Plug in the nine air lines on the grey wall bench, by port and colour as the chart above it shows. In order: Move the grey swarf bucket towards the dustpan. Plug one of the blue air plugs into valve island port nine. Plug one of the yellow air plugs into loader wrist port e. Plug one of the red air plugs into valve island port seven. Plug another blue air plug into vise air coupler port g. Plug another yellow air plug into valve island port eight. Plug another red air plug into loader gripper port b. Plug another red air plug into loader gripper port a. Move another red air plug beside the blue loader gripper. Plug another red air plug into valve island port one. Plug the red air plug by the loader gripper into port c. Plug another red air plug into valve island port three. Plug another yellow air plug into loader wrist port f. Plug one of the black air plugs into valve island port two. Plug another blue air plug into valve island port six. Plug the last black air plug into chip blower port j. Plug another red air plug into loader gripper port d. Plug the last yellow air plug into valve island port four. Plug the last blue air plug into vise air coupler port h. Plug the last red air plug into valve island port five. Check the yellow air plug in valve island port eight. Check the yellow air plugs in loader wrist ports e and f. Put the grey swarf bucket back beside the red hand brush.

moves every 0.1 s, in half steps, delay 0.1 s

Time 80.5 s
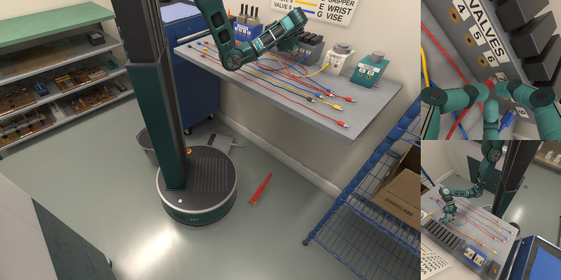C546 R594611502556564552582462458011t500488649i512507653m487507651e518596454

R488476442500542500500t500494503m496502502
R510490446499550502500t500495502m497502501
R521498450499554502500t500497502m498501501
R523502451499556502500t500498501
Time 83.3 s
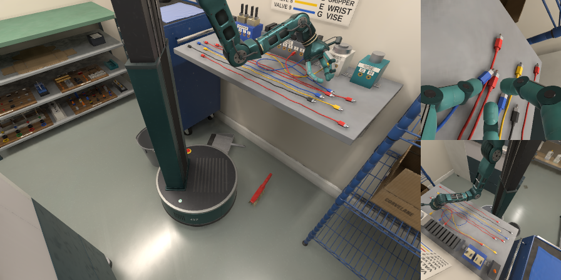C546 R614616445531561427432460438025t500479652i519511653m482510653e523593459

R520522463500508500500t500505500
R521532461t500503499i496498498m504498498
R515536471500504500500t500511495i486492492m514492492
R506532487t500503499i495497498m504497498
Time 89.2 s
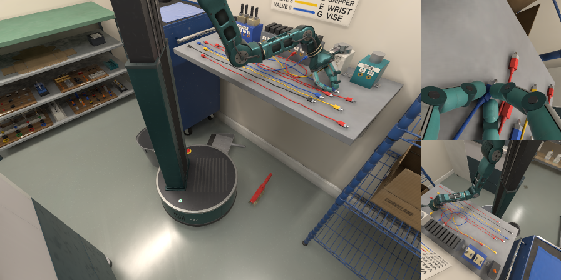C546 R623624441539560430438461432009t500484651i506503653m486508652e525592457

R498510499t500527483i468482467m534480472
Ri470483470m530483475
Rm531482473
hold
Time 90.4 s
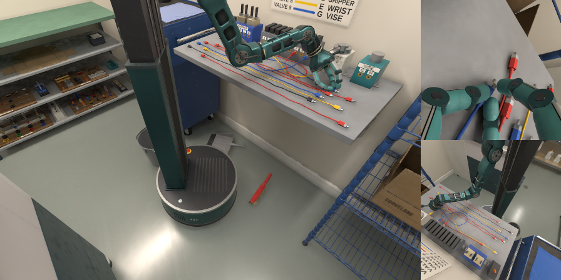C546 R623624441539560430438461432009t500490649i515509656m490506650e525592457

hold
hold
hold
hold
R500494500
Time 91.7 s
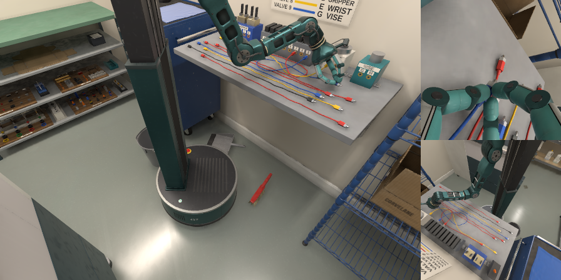C546 R622617441538561430438460432005t500490649i509505653m490506650e527592457

hold
R498494499500488500500
R499488497500476500500
R500482496500462500500
R500478496500454500500
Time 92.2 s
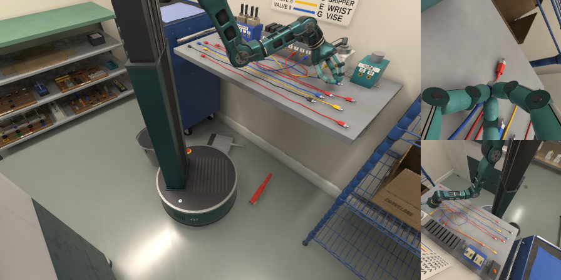C546 R623615441546560435446460426005t500490649i509505653m490506650e524593454

R501472494500448500500
R502472494500448500500
R505474493500448500500
R505476493499446502500
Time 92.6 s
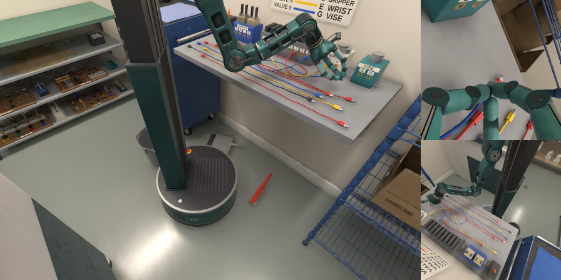C546 R623610440564560452472460412005t500490649i509505653m490506650e521595450

R505476493497446501500
R508482492495446502500
R510490491492448503500
R513496490490448502500
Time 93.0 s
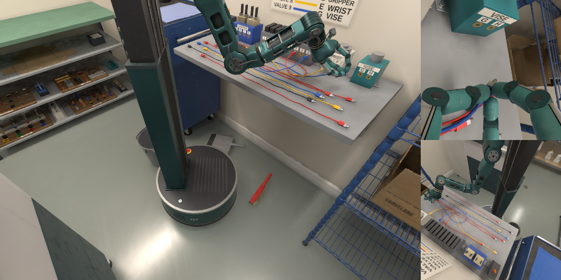C546 R625606440577560479507459409005t500490649i509505653m490506650e523594445

R515502491488450502500
R517504492487448501500
R518504493486448498500
R518504493486450496500
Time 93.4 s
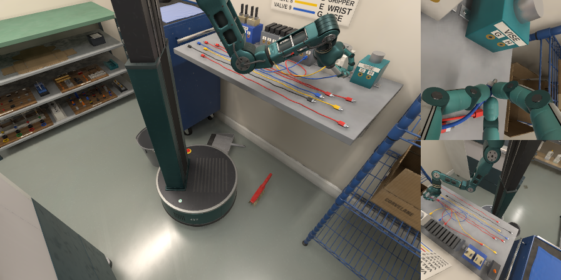C546 R628606439580560503539452421005t500490649i509505653m490506650e530589439

R520508494486452496500
R525512498487454499500
R531518505491458500500
R536524513494466504500
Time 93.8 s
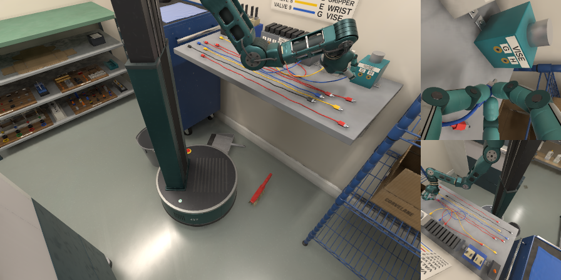C546 R632607439576560525562444444005t500490649i509505653m490506650e539583433

R540526519496476505500
R538524523497482503500
R533520525
R527514523
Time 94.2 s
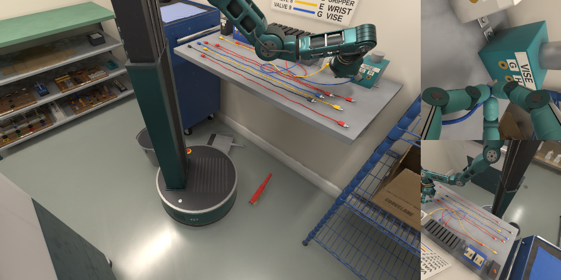C546 R639612442569562538572444459005t500490649i509505653m490506650e549574432

R515508515499500502500
hold
hold
hold
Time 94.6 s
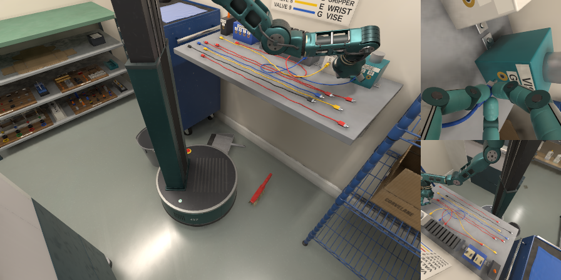C546 R643615446568563538573445461005t500490649i509505653m490506650e553570433

hold
R511500505500504500500
R520498509500506500500
R524498515500506500500
R521500518
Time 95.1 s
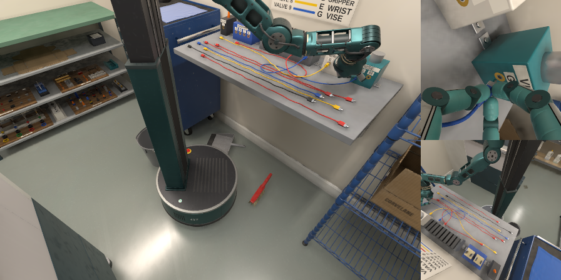C546 R645614446569563537572445459005t500490649i509505653m490506650e554569434

R521498518
R524496521
R524496521
hold
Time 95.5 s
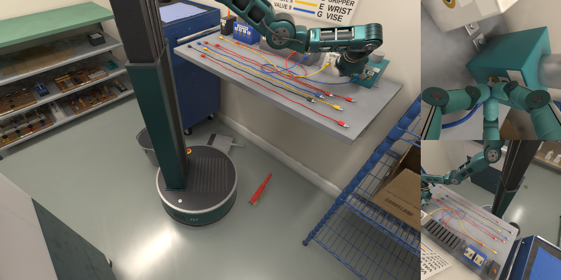C546 R647614448569564535572446458005t500490648i509505653m490506650e556566435

R509500508
R505500504i500500501
R500502500
R497502497
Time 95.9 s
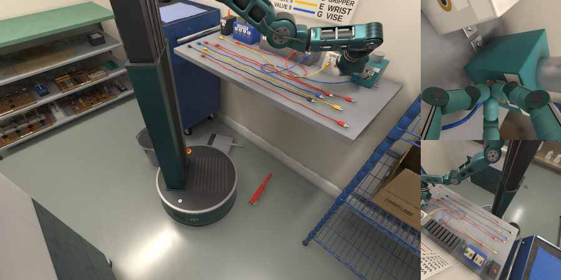C546 R648614449569563535572445458004t500490648i508505653m490506650e556566435

R495502496
hold
R498500495
hold
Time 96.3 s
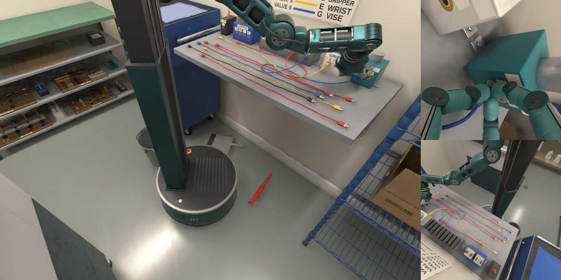C546 R647614449569563536572445458004t500490648i508505653m490506650e556567435

hold
R496500494t500516490m524486481
Rt500506497m509495495
R493500491t500499500m499500500
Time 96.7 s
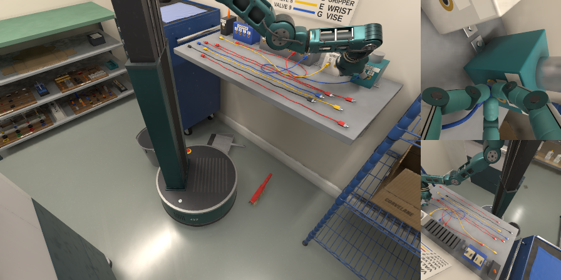C546 R647614448569563536572445458004t500490649i508505653m490506651e556567434

R491496490t500499500i501501500m499501500
R485484485t500498500i502501500m498501500
R477470483500496500500t500498500i503502500m498501500
R455460489501488498500t500495501i506503500m495503501
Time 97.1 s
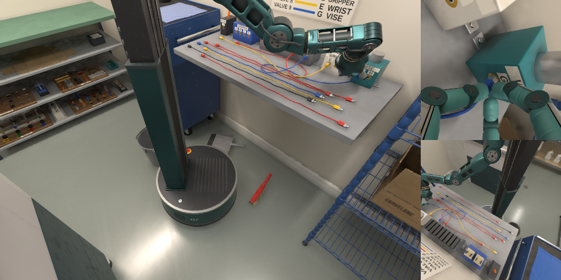C546 R644611446569563536572445458008t500487649i510506653m488507651e553569433

R431464503502484496500t500494502i509505499m495503501
R414478537503490488500t500494502m495503501
R408494571505496483500t500496502m497502501
R403504593510498482500
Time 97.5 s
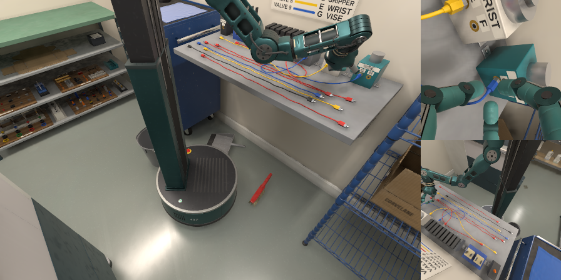C546 R631606449569559542572441463022t500481651i517510652m483510652e545578434

R402502595514494488500t500498501
R404502596516490494500
R405502594514488497500
R405502594515488500500
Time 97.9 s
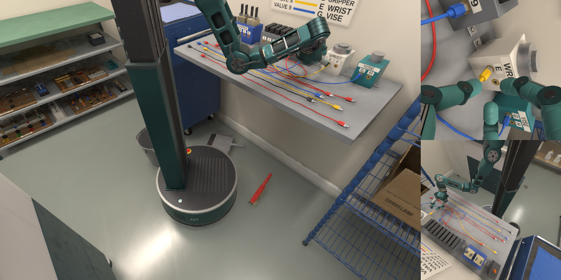C546 R611606469572550549569440460025t500479652i518511652m482510652e525593443

R406500592516486503500
R406502592515484505500
R406502592515482506500
R407502593511480509500
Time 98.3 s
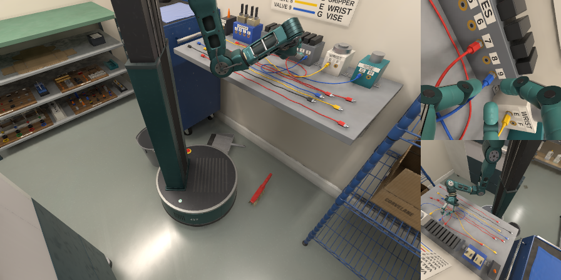C546 R589606491564545562575446462025t500479652i518511652m482510652e505599449

R409500594509478510500
R411500594506476511500
R412502597503474512500
R413502600498472510500
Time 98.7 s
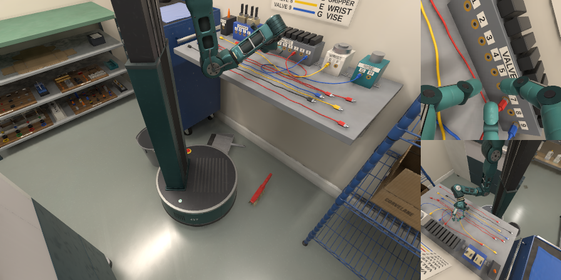C546 R572606508552547571583453470025t500479652i518511652m482510652e499600451

R415504601494470508500
R417504601492468508500
R419504602491468507500
R420502605489468506500
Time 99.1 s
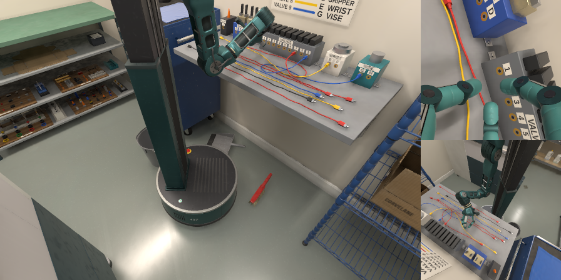C546 R554607529534553578590457490025t500479652i518511652m482510652e498600454

R419504607487468505500
R420502605487470505500
R418504604489472504500
R418504604495474502500
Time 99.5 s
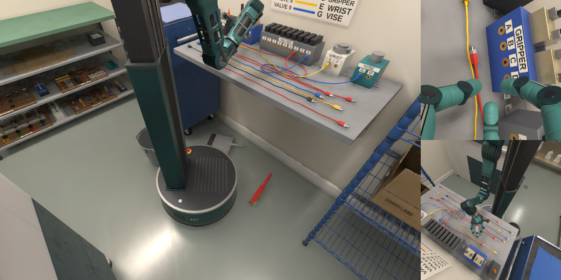C546 R536608550516561578591460513025t500479652i518511652m482510652e503598463

R416504603500478500500
R420506600503482499500
R425510594503484499500
R448526565502488501500
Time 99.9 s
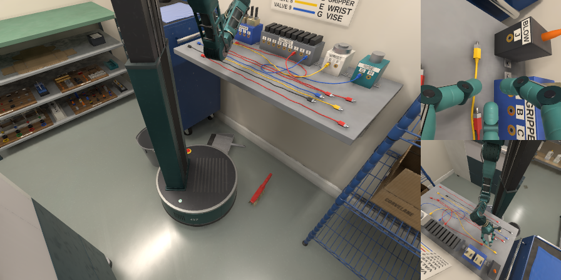C546 R519610571504561579588460526025t500479652i518511652m482510652e504595475

R474540535
R495534511
hold
hold
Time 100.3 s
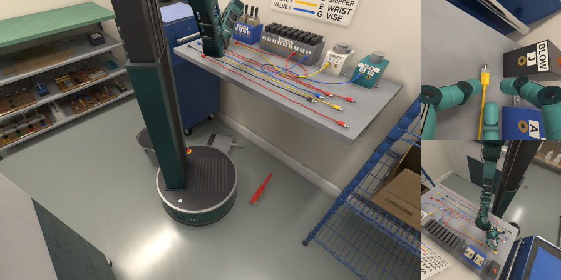C546 R513616577501561579587461529025t500479652i518511652m482510652e502594479

hold
hold
R499500502500498500500
R500504509
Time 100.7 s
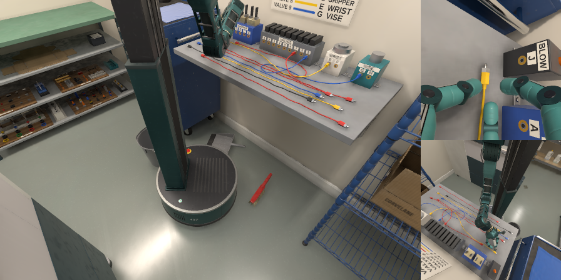C546 R513616577501561580587461529025t500479652i518511652m482510652e502594479

R503512528
R504520541
R503526543
R504528532
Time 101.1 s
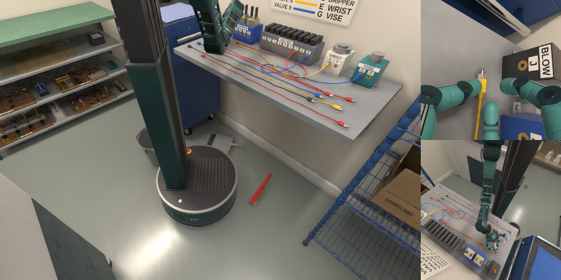C546 R514619583500561580587461530025t500479652i518511652m482510652e503593483

R502526516
R501518503
hold
R497502497500504500500
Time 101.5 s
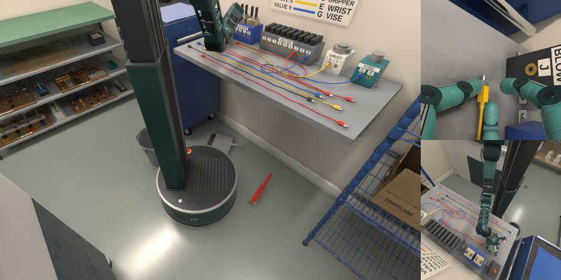C546 R514623586500560580587461530025t500479652i518511652m482510652e504591485

R490502493500512500500
R482502490500516500500t500499501
R481502488500518500500
R482500486500518500500m499501500
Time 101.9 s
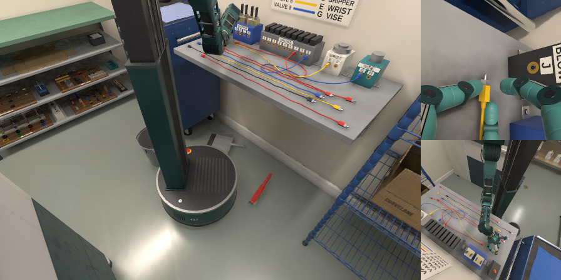C546 R512623585508560579589461521024t500480652i518511652m482510652e501594482

R482502486500518500500
R482500490500518500500t500497501
R489500495500516500500
R499500502500510500500
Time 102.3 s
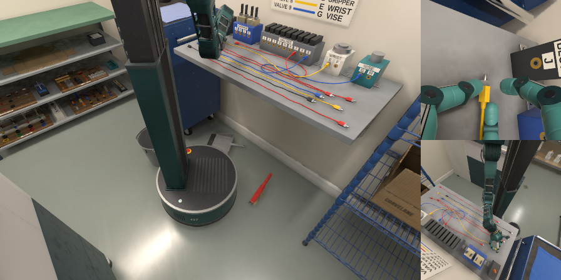C546 R509623583517560578591460511025t500480652i518511652m482511652e498595478

R511500509
R518492514500502500500
R512478512t500498501
R507472505t500499500
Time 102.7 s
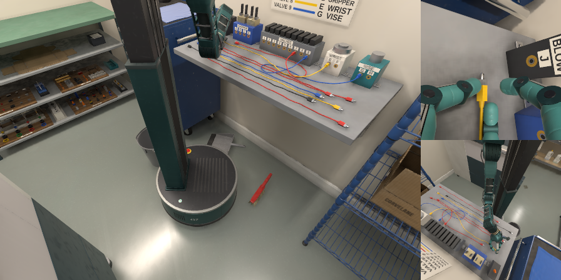C546 R511622584520561577592461508027t500478653i518511652m481511652e498595479

R502480501t500501499
hold
hold
hold
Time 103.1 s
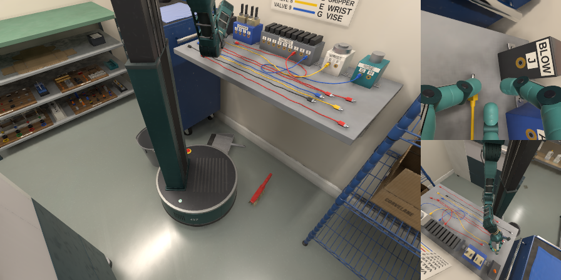C546 R511619584520560577592461508027t500478652i518511652m481511652e498594480

hold
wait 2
R500500500
hold
hold
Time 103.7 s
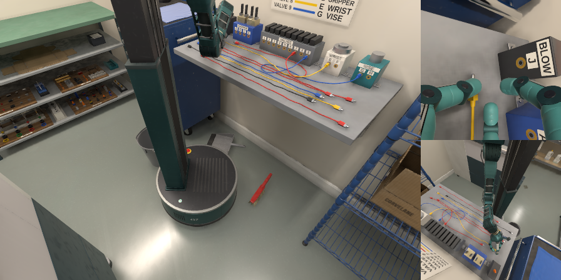C546 R511619585520560577592461508026t500478652i518511652m481511652e498594480

R499484493498488499500
R498468484496474500500
R500452476496460500500
R500448474493456501500
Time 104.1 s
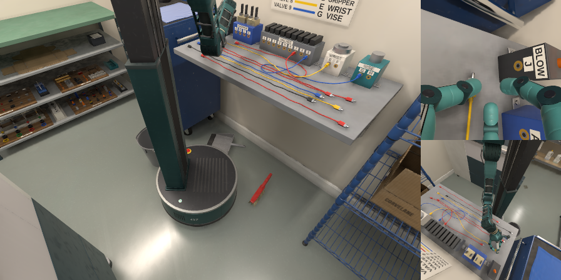C546 R511615582511562578590461519026t500478652i518511652m481511652e500594481

R501452477493460501500
R501464483496470500500
R500480491498482499500
hold
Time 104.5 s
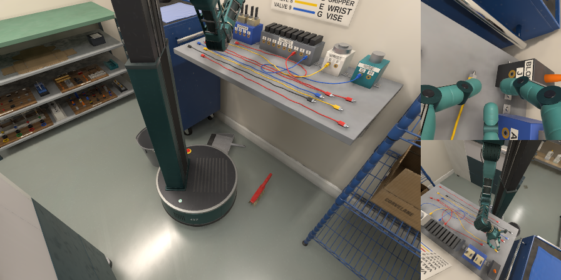C546 R510606578490564576582462543026t500478652i518511652m481511652e506590487

hold
hold
hold
R500502500e499494497
Re496486494
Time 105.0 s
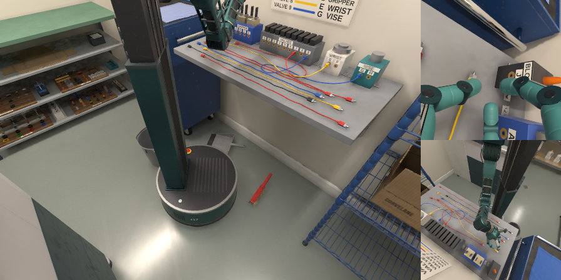C546 R510606578490564576582462543026t500478652i518511652m481511652e506590487

Re495478491
Re496472489
Re494468489
Re496466489
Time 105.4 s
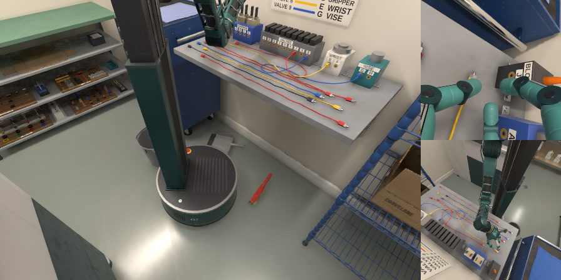C546 R510606578490564576582462543026t500478652i518511652m481511652e505586486

Re495468491
Re497472492
R500498500e498476495
Re499484497
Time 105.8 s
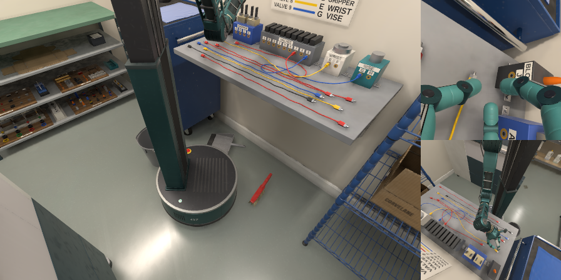C546 R510606578490565576582462543026t500478652i518511652m481511652e504579484

hold
hold
hold
hold
R503502497502490501500
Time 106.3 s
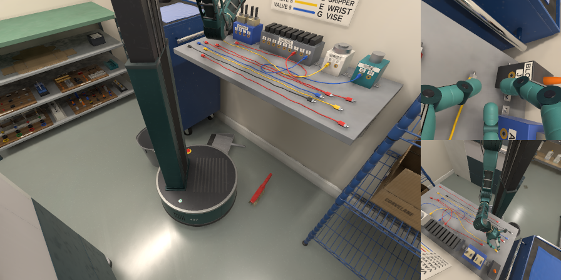C546 R510606578490565576582462543026t500478652i518511652m481511652e504577483

R511506496502480501500
R517510496504468502500
R521512496504462502500
R521518496506460502500
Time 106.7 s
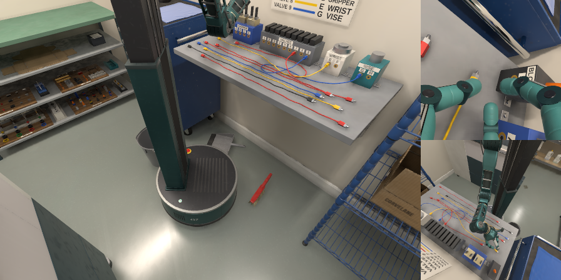C546 R512608577477563574574461555026t500478652i518511652m481511652e507576486

R519524495504464502500
R511534496502476501500
R503538497
R501528498500498500500
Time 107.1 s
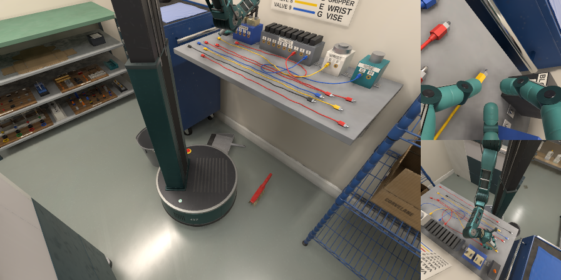C546 R515613576461561569561461569026t500478652i518511652m481511652e514570492

R500510500
hold
hold
R491512516500502500500
R483522534500504500500
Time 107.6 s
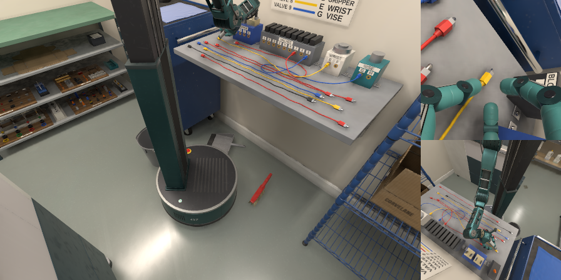C546 R515616576461560569561461569026t500478652i518511652m481511652e514570492

R479530539500504500500
R481534533501504498500
R489534519
R497526507500502500500
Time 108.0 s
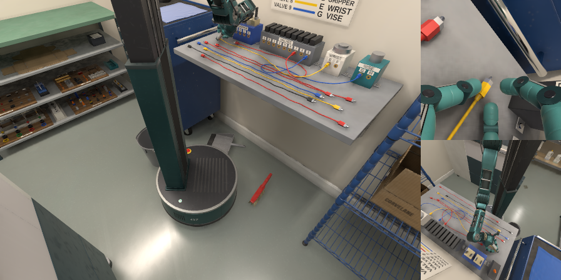C546 R511623584463560571562460567026t500478652i518511652m481511652e514566498

R502516501
R502514496i499499499
Rt500501500i495497498m503498499
Rt500504499i491495496m507496497
